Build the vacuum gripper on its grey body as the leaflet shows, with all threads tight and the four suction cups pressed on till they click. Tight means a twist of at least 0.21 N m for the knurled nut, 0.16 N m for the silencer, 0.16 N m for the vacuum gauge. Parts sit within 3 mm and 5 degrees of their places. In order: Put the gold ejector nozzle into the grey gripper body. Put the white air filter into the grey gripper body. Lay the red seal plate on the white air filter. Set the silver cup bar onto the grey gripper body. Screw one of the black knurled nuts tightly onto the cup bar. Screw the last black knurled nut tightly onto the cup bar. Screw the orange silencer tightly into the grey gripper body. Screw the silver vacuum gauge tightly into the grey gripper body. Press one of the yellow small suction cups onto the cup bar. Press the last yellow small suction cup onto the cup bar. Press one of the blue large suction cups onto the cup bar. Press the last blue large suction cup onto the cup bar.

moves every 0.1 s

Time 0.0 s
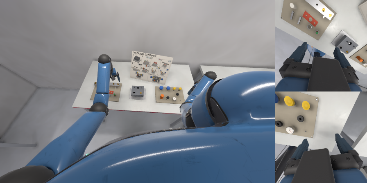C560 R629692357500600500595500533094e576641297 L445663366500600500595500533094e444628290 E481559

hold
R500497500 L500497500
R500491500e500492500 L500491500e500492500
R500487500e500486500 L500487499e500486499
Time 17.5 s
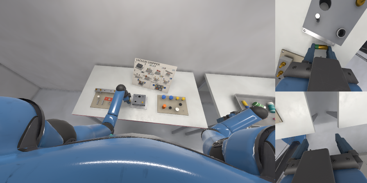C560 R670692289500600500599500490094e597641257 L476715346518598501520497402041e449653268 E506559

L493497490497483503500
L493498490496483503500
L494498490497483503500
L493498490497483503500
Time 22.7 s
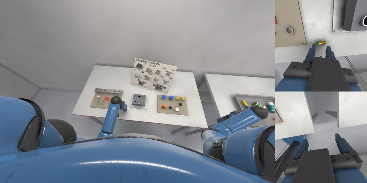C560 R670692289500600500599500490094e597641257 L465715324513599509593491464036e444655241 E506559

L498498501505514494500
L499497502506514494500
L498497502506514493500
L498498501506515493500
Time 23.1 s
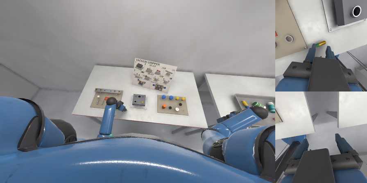C560 R670692289500600500599500490094e597641257 L464714325526596513582486444036e444655238 E506559

L498498501506515493500
L498499501506515493500
L498499501507516493500
L498499501507516493500
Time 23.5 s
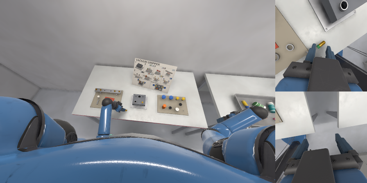C560 R670692289500600500599500490094e597641257 L464714325539591515564485425036e446655237 E506559

L498499501506516493500
L498499501506516493500
L498499500506515493500
L498500500506515493500
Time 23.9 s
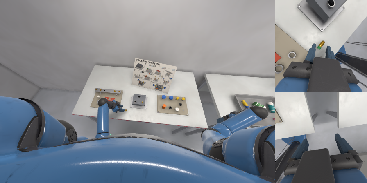C560 R670692289500600500599500490094e597641257 L463713325552585512543486411036e447655240 E506559

L498500500506515494500
L498500500506514494500
L498501500505514494500
L497501500505513494500
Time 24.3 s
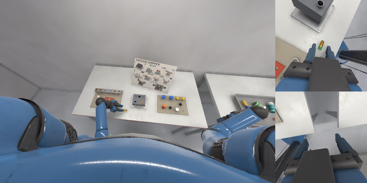C560 R670692289500600500599500490094e597641257 L462714326562578506521492403036e446655245 E506559

L497501499505512494500
L498501499505512494500
L499501499504511495500
L498501500504510496500
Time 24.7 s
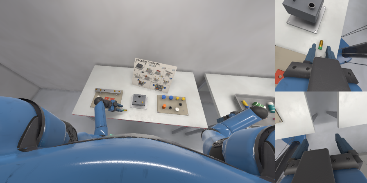C560 R670692289500600500599500490094e597641257 L461714325569573501503498400036e445655250 E506559

L499502500503509496500
L502506500502505498500
L506511499
L508514499
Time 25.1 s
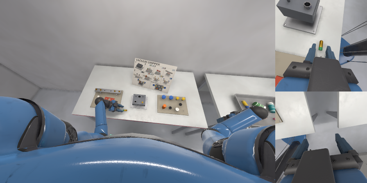C560 R670692289500600500599500490094e597641257 L463718325571571498497500400036e444655252 E506559

L508513499
L507510500
L506507500
L505506500
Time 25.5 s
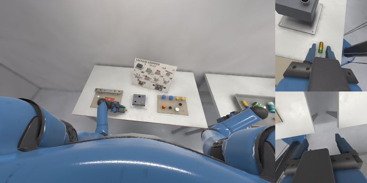C560 R670692289500600500599500490094e597641257 L466722325571571498497500400036e444655253 E506559

L505505500
hold
L501501499
hold
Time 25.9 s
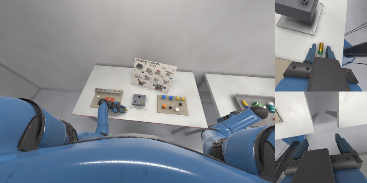C560 R670692289500600500599500490094e597641257 L467723325571571498497500400036e444655253 E506559

hold
L500499500500500500464
hold
L500500500
hold
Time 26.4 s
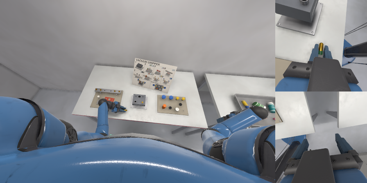C560 R670692289500600500599500490094e597641257 L467723325571571498497500400016e444655253 E506559

hold
hold
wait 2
L499481500
L498464500
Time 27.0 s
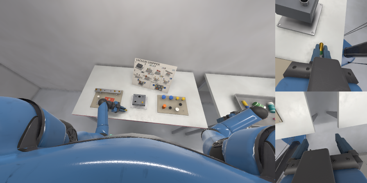C560 R670692289500600500599500490094e597641257 L467722325571571498497500400014e444655252 E506559

L498466500
L498478500497498499500
L499489500484485500500
L500496500471471500500
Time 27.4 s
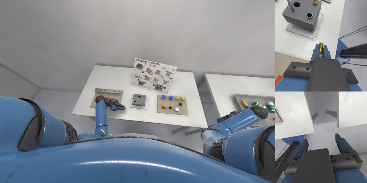C560 R670692289500600500599500490094e597641257 L466710325570571498507490401014e445656250 E506559

L500499500465465501500
L500500500464464501500
L500500500464464501500
L500500499463464501500
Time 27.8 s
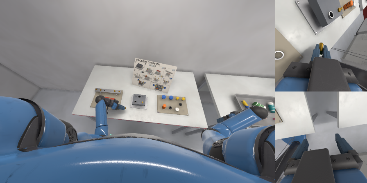C560 R670692289500600500599500490094e597641257 L466710325571571498549449429014e445655250 E506559

L500499500463464501500
L500499500464463501500
L499500500464463501500
L499500500464463501500
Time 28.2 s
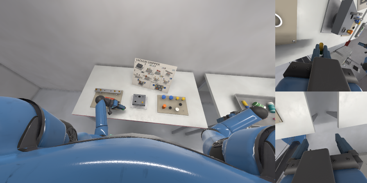C560 R670692289500600500599500490094e597641257 L466710325571571498571429500014e445655250 E506559

L500500500464464501500
L500500500463464501500
L500499500463464501500
L500499500464463501500
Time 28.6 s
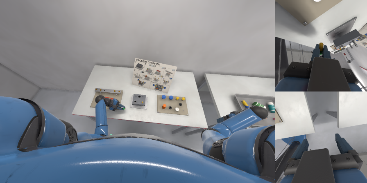C560 R670692289500600500599500490094e597641257 L466710325571571497547457577014e445655251 E506559

L500500500464463501500
L500501500466466501500
L500508500479479501500
L500517499493493500500
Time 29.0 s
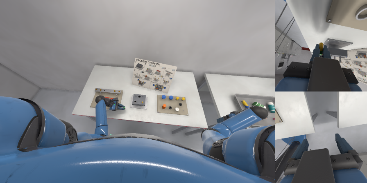C560 R670692289500600500599500490094e597641257 L466710325571571497506497600014e444655251 E506559

L500521499499499500500
L499520500
L500513500
L500507500
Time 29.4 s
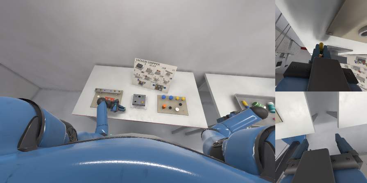C560 R670692289500600500599500490094e597641257 L466719325571571497504500600014e444655252 E506559

L500505500
L500504500
hold
hold
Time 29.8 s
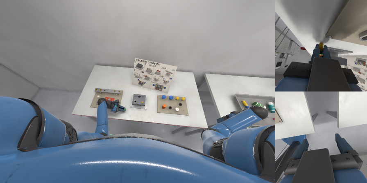C560 R670692289500600500599500490094e597641257 L466721325571571497504500600014e444655253 E506559

hold
L500500499500499500522
hold
L500500500500500500500
hold
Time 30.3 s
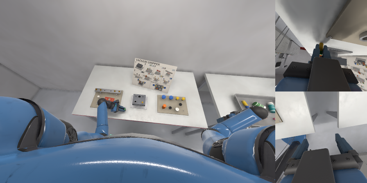C560 R670692289500600500599500490094e597641257 L466721325571571498503500600020e444655253 E506559

hold
hold
L496494500
L489485500
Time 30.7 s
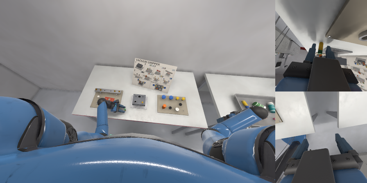C560 R670692289500600500599500490094e597641257 L466721325571571498503500600036e444655253 E506559

L485479500
L484477500
L489480500500500502500
L497487500500500507500
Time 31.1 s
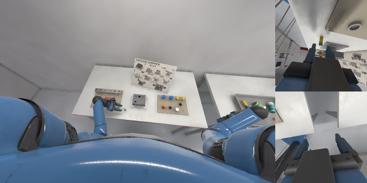C560 R670692289500600500599500490094e597641257 L459711325570572498503499600036e444655252 E506559

L503492499500500511500
L505493500500500513500
L506493500500501515500
L507494500500501516500
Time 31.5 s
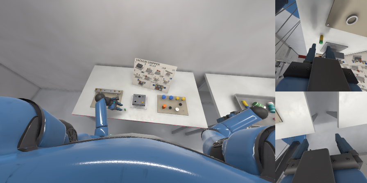C560 R670692289500600500599500490094e597641257 L461708325554584498504500600036e445655248 E506559

L506495500500500516500
L505497500501500517500
L506498499501500517500
L506500499501500517500
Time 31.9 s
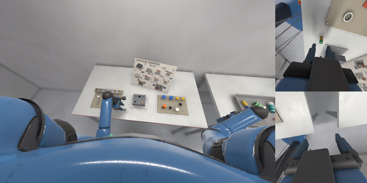C560 R670692289500600500599500490094e597641257 L464706325531595499504500600036e445655246 E506559

L505501500501500516500
L505502500501500515500
L504503500500500513500
L503504500500500512500
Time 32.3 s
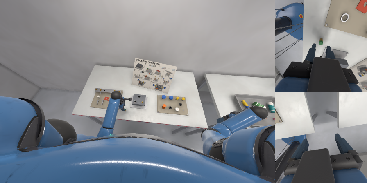C560 R670692289500600500599500490094e597641257 L466707325508600500504500600036e445655247 E506559

L503502500500500509500
hold
L500500500
hold
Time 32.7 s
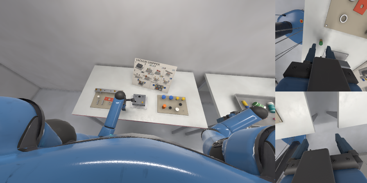C560 R670692289500600500599500490094e597641257 L466708325500600500504500600036e445655248 E506559

hold
hold
L501500500
L502500500
hold
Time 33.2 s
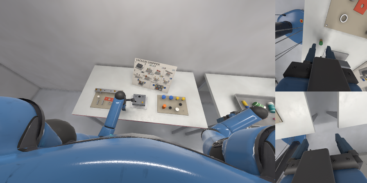C560 R670692289500600500599500490094e597641257 L467708325500600500504500600036e445655249 E506559

hold
hold
hold
L501506499
L501513499
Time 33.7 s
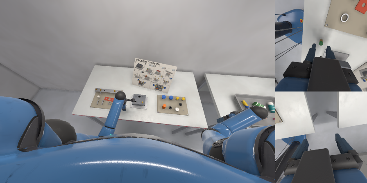C560 R670692289500600500599500490094e597641257 L467710325500600500504500600036e445655249 E506559

L501518500
L501519500
L500514500
L500508499
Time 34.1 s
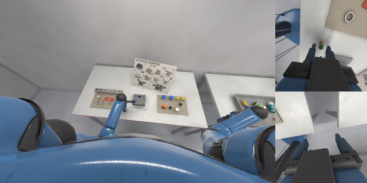C560 R670692289500600500599500490094e597641257 L467717325500600500504500600036e445655248 E506559

hold
L500501500
L500501500
hold
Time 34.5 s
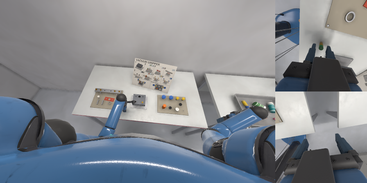C560 R670692289500600500599500490094e597641257 L467718325500600500504500600036e445655248 E506559

hold
hold
L500500500500500500464
hold
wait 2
